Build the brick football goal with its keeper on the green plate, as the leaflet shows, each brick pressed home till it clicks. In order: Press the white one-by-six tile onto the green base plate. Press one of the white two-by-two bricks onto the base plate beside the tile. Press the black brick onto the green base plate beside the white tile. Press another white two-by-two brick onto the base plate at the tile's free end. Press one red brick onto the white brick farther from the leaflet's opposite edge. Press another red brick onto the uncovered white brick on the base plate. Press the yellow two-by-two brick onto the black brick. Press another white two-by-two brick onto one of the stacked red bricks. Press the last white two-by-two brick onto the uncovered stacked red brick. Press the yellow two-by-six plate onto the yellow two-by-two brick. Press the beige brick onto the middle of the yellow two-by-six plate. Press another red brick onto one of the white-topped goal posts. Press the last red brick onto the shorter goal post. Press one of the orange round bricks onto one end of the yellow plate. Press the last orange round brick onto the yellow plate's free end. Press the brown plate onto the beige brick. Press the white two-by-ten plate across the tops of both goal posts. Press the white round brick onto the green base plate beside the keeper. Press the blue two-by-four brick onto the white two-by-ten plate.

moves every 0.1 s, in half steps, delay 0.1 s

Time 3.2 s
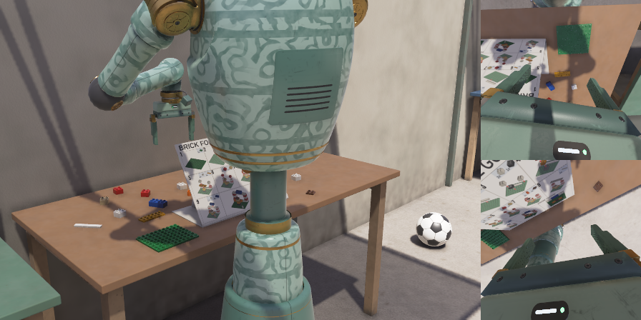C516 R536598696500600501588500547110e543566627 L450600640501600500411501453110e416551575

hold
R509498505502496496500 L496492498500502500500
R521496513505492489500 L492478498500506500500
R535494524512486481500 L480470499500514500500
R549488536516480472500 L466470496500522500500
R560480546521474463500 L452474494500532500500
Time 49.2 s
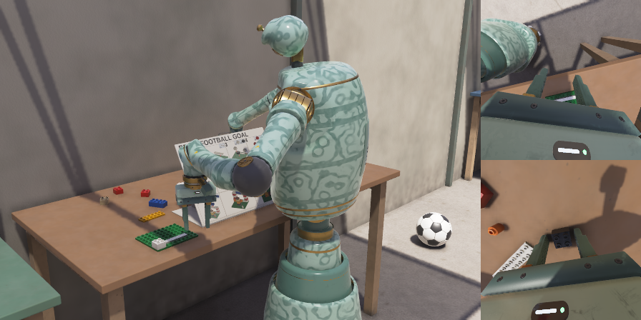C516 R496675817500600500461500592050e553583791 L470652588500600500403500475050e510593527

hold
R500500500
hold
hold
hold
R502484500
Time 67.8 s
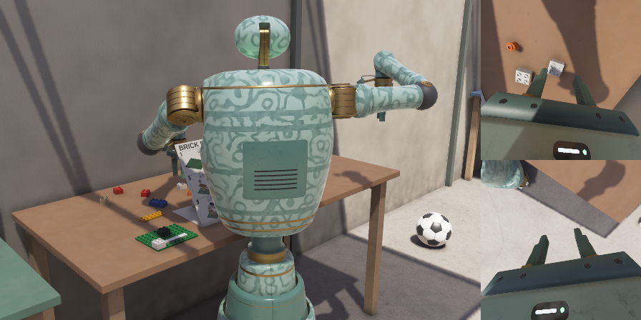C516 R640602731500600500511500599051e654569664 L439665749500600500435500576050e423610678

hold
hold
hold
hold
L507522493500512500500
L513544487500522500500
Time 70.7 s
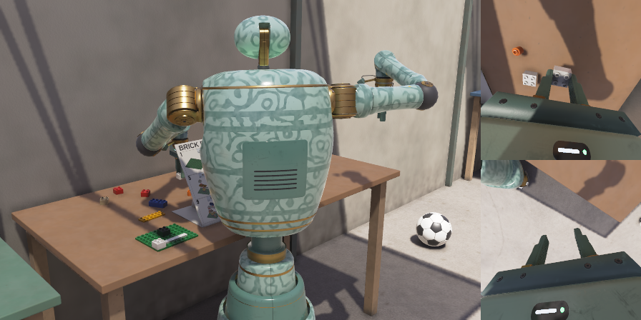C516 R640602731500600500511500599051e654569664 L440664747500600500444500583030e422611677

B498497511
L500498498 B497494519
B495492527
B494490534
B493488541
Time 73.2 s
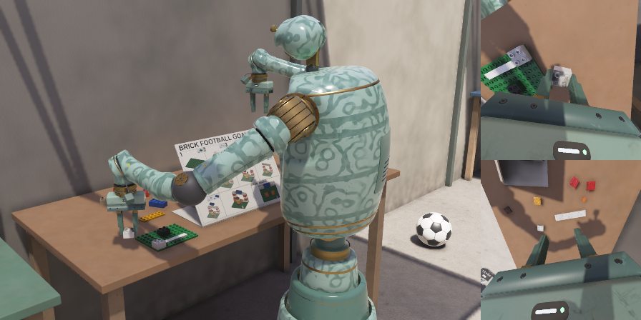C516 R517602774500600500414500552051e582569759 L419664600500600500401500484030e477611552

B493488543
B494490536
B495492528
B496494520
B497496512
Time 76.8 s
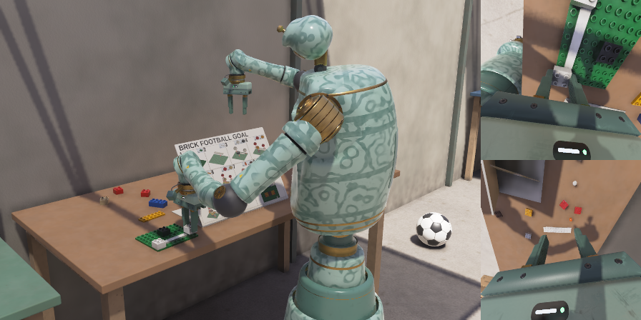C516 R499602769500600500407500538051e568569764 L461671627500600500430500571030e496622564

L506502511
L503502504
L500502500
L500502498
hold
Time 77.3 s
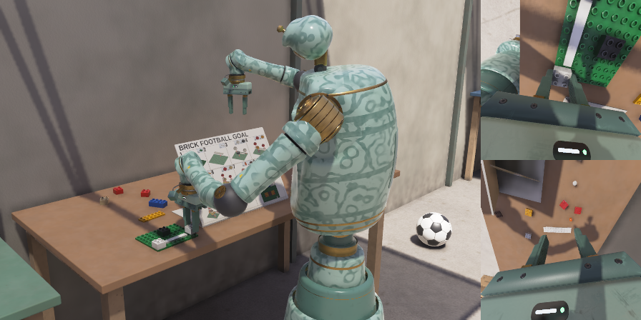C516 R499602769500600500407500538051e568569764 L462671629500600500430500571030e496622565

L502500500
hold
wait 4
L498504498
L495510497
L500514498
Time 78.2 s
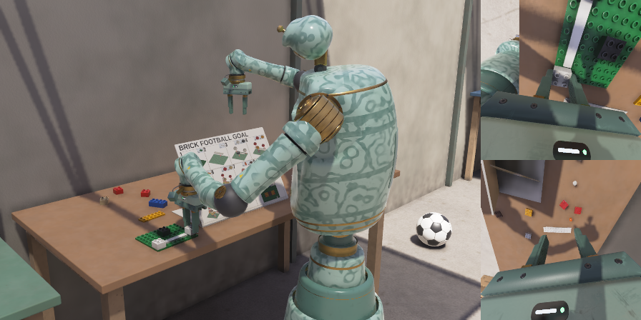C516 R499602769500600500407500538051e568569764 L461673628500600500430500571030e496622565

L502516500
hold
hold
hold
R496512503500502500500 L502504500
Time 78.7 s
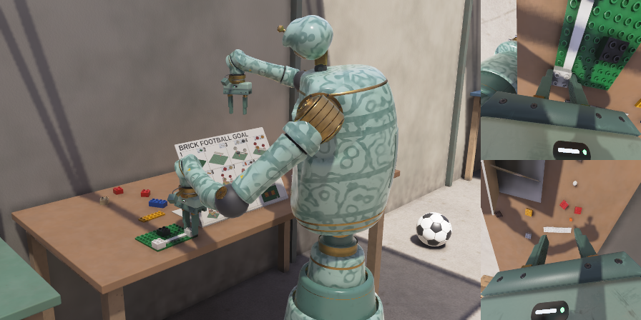C516 R499602769500600500407500538051e568569764 L461674628500600500430500571030e497622565

R493528507500504500500 L502498500500500500520
R488542512500508500500
R483550517500512500500 L502496500
R478560522500514500500 L502482500
R474568527500516502500 L500466498
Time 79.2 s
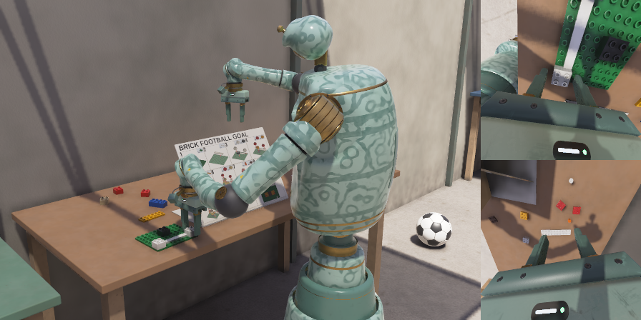C516 R495614773501600500411501546051e565572763 L462672628500600500430500571050e496622564

R475572529500518502500 L500450490
R474574527500518502500 L500440476
R476578525502516502500 L500444447
R476580523502514500500 L502452420e496480425
R480582522500514500500 L505464406e509484415
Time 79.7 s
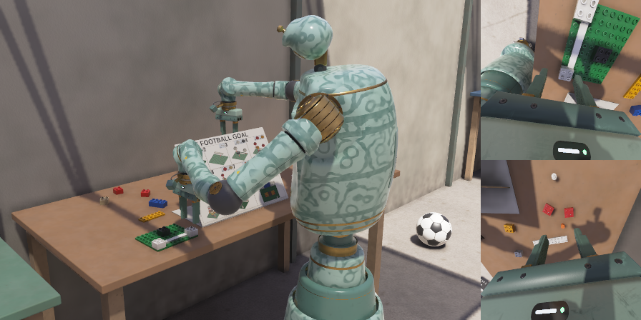C516 R488635781501600500419501559051e557580761 L462658618499600500430499571050e493616553

R481586520500512502500 L504474400
R485590517502510502500 L504484398
R488590512502508502500 L503488398
R491578508500506502500 L503492396e538486420
R495564505500504502500 L505494397e543486423
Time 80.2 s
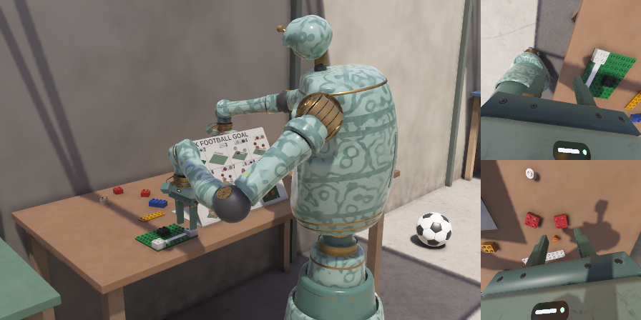C516 R484657785501600500424501565051e550588757 L462654593499600500430499571050e498612533

R498544502 L505496397e545482427
R500528500 L502496400e547478432
R500514500 L502496412e541478446
R500508500 L503498430
L501498451
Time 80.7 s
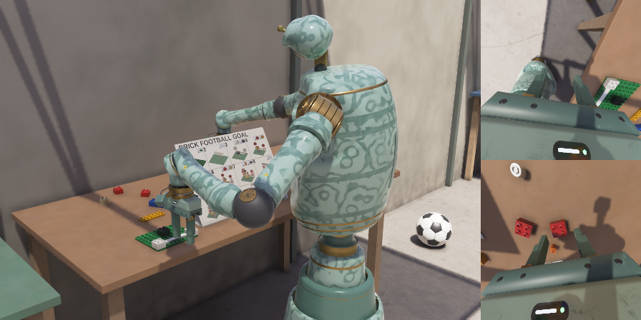C516 R483667785500600500425500566051e546593754 L463653565500600500430499571050e512607512

L500496469
L501498486
hold
hold
R501510492
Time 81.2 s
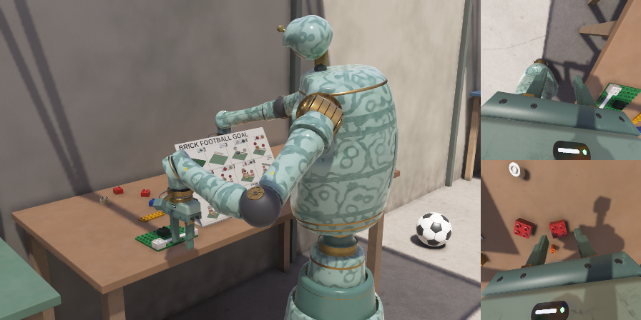C516 R483667785500600500425500566051e546593754 L463652561500600500430500571050e514605509

R499522486
R500530490
R501530496
R502522500
R500512500
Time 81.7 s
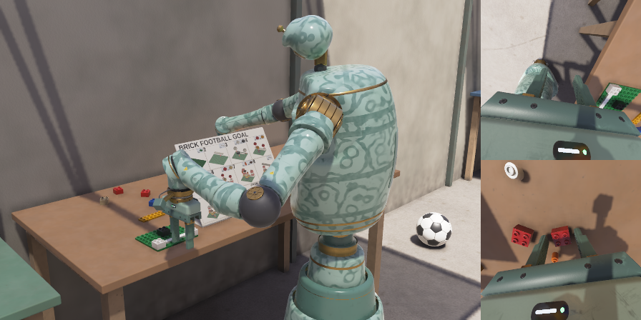C516 R483674783500600500425500566051e545596753 L463652561500600500430500571050e514605510

R500504500
hold
R502500500500500500471
hold
hold
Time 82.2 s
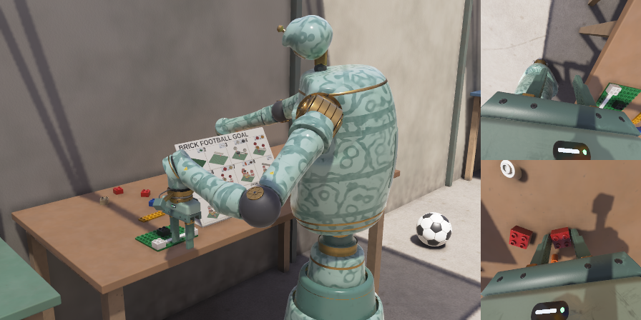C516 R483675783500600500425500566031e545597752 L463652561500600500430500571050e514605510

hold
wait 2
R500482500
R500462498
R500442498
R501426496
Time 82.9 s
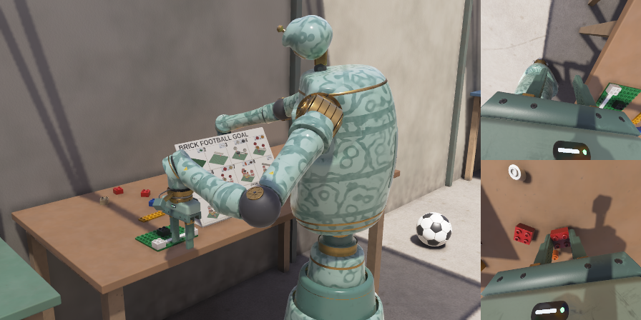C516 R483670783500600500425500566031e546595754 L463652561500600500430500571050e514605510

R500408488e520454523
R498396480
R497394474
R494396467
R492398457500502498500
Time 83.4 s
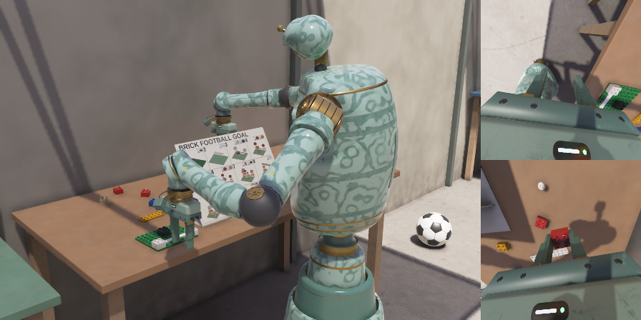C516 R482640777499600500425499566031e553582760 L463652561500600500430500571050e514605510

R493402448
R493408438
R491414430
R490420425
R487426419
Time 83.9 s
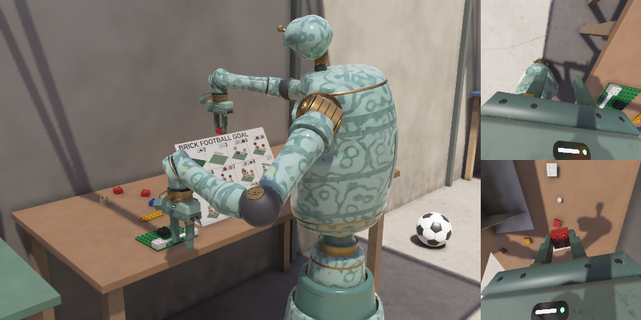C516 R480616760500600501426499567031e551574760 L463652561500600500430500571050e514605510

R486434411
R487440407500502498500
R486448401
R485454397498502500500
R487462397
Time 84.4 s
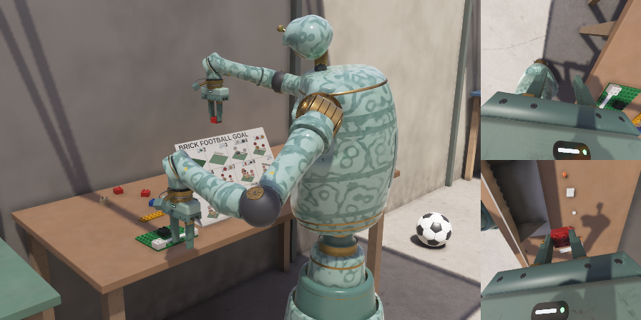C516 R477602737500600501427499568031e544568758 L463652561500600500430500571050e514605510

R487468395
R486476393
R484482393500502500500
R484490391
R486498391498502500500
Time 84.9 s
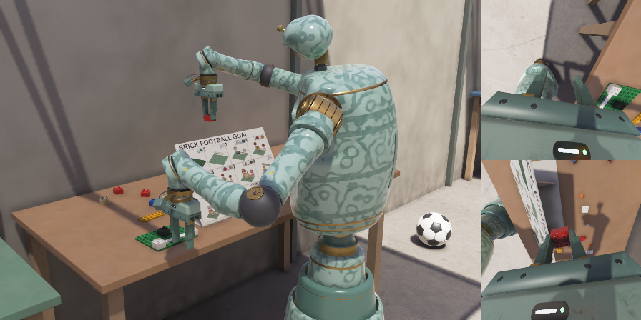C516 R472595708500600501428499569031e530561750 L463652561500600500430500571050e514605510

R486506393
R486510393e443502445
R486518393e442512440
R487528395498502500500
R487536399
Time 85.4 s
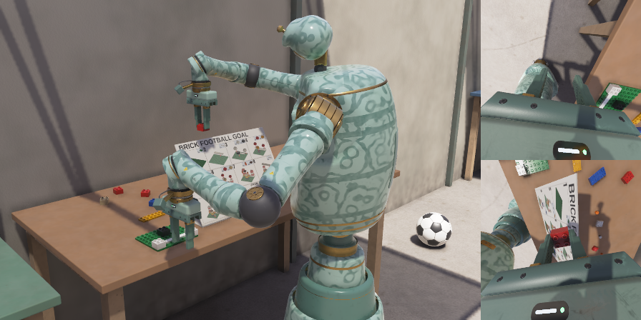C516 R468599675500600500429500570031e510560731 L463652561500600500430500571050e514605510

R488542403
R487550405
R487558409500502500500
R488566415e471550430
R490574423
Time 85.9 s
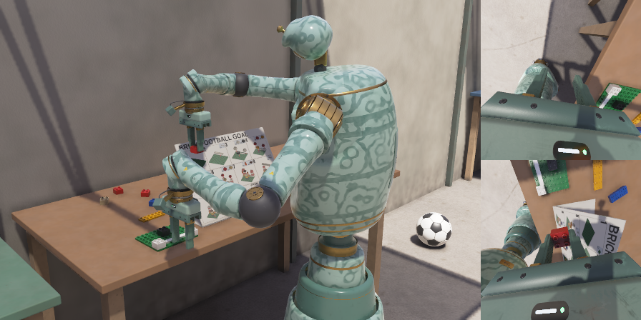C516 R464614649501600501429500571031e499568711 L463652561500600500430500571050e514605510

R491584430498502502500
R493590438
R493594449
R494600456
R496604466
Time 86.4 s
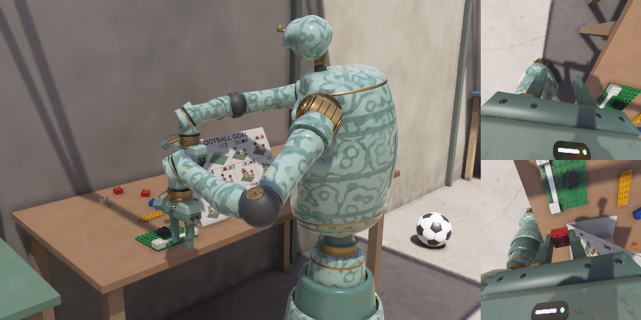C516 R462636634501600501430500572031e497581698 L463652561500600500430500571050e514605510

R496604476
R497592486
R499578494
R500558500
R500540500
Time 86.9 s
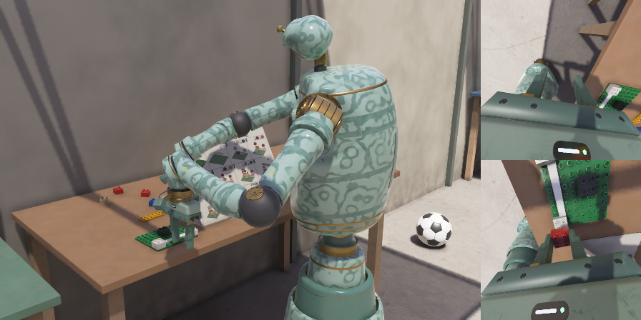C516 R461662629500600501430500571031e501598688 L463652561500600500430500571050e514605510

R500522500
R500512502
R500506502
R500502502
hold
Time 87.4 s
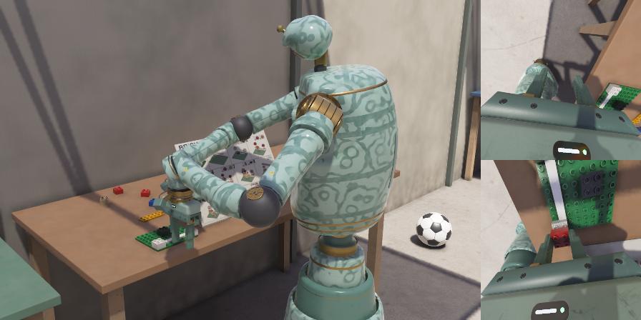C516 R461665629500600501430500571031e502600687 L463652561500600500430500571050e514605510

hold
R495500497
R491502494
R495502493
R500504498
R500504500
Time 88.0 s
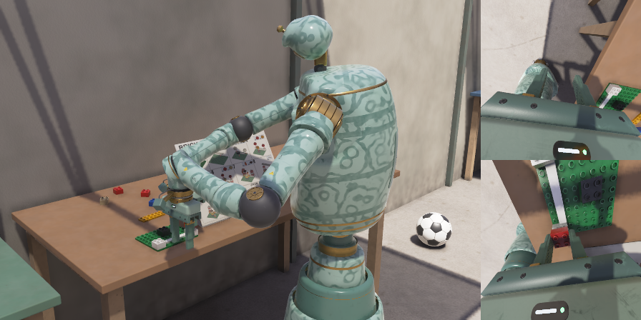C516 R460666628500600501430500571031e502600685 L463652561500600500430500571050e514605510

hold
R500500500
hold
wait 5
R502504500
R502508500
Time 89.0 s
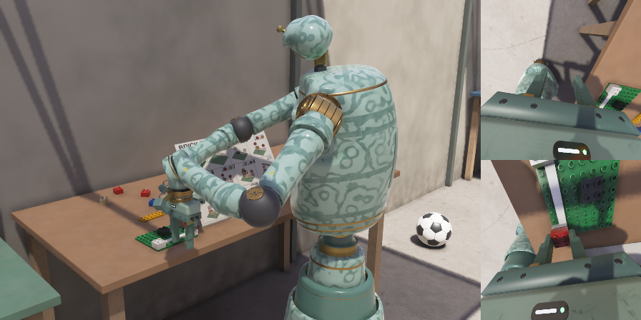C516 R459667628500600501430500571031e502601685 L463652561500600500430500571050e514605510

R502512500
R502518500498500500500
R502520500
hold
L498500498
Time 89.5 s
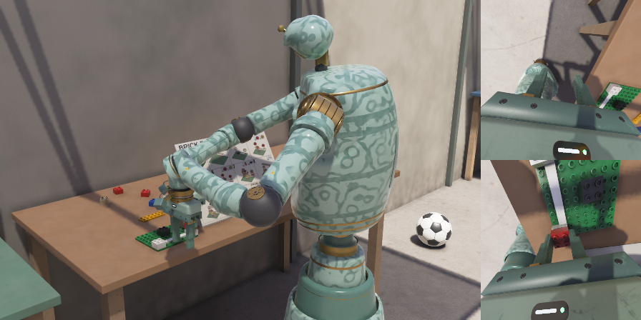C516 R459667628499600500430499571031e502601684 L463652561499600500430500571050e514605510

hold
R502518502
R502508502
R502498502
R502496500
R502496500
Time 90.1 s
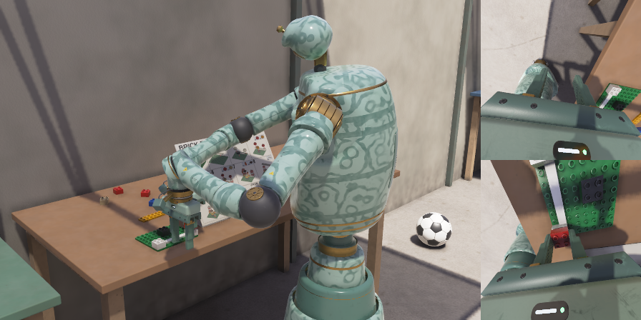C516 R459667628500600500430500571031e502601685 L463653561500600500430500571050e514605509

R502500500
R500506500
R500512500
R502514500
R502514500
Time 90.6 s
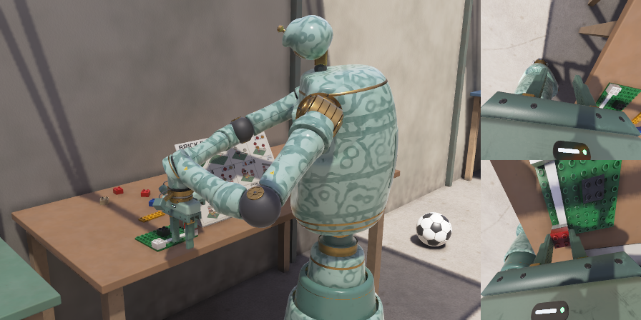C516 R460668628500600500430500571031e503601685 L463652561499600500430500571050e514605509

R502510502
hold
hold
R502504502 L487502496
R502500500500500498520 L470504493500496500500
R502498500 L453504490500492500500
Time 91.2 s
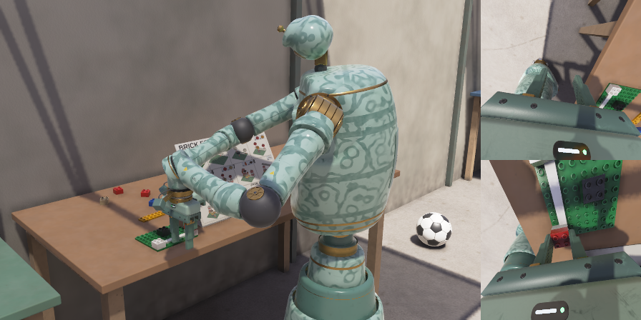C516 R460668628499600500430500571031e503602685 L462653561500600500430500571050e514605510

R500496500 L441504489500492500500
R500482502 L428506483500490500500
R500466502 L417510481500486500500
R500446502 L413516481500486502500
R501428504 L415524481500488502500
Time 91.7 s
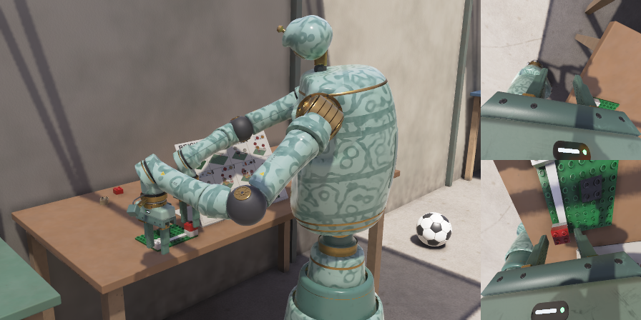C516 R460663628500600500430500571051e501598687 L442655556501600500422501563050e503608521

R504412511 L432530484498490502500
R505402517502500500500 L449534489498492502500
R507398527 L470530493
R510400535 L489524498
R513404546 L498514498
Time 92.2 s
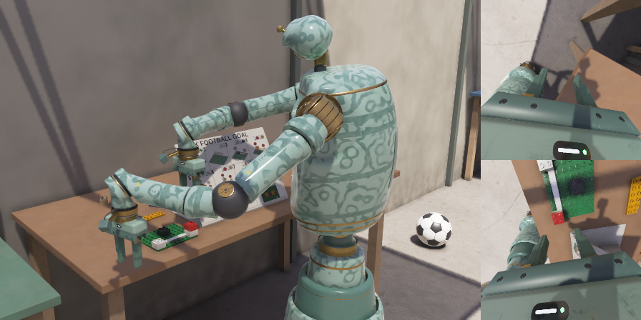C516 R461638633499600500430500571051e497583696 L428664553501600500418501558050e497609531

R514408554 L500504500
R518416564
R519422572e516452566
R520430578
R522438583
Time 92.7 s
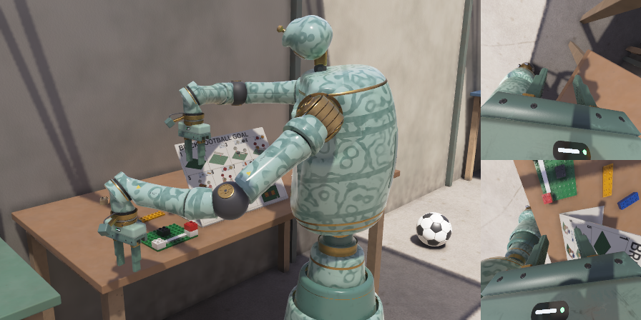C516 R465614649499600500430500571051e501568714 L427665553500600500418500558050e497609531

R525446591
R526454595
R526462599e548482574
R526468599
R527476601
